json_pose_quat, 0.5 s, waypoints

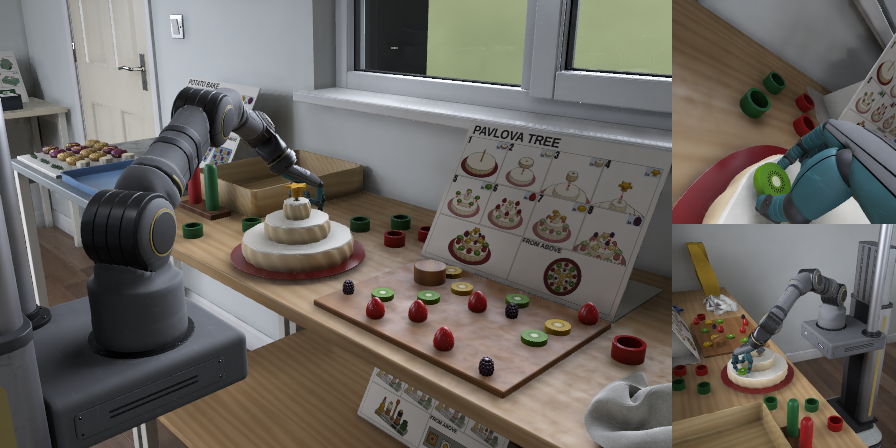R 585 260 68, 0 0 -100, 77 -64 0, 19, tips 13 17 104, 13 60 105, 5 38 54. Base. Camera -300 -832 515, 63 71 -32, 75 -67 -1
{"arm": {"position": [0.585, 0.260, 0.068], "rotation": [0.001, -0.906, -0.424, 0.001], "gripper": 0.019, "thumb": [0.013, 0.017, 0.104], "index": [0.013, 0.060, 0.105], "middle": [0.005, 0.038, 0.054]}, "base": [0.000, 0.000, 0.000]}

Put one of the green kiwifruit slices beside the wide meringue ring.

{"arm": {"position": [0.585, 0.260, 0.064], "rotation": [0.001, -0.906, -0.423, 0.000], "gripper": 0.025, "thumb": [0.012, 0.012, 0.104], "index": [0.013, 0.066, 0.106]}}
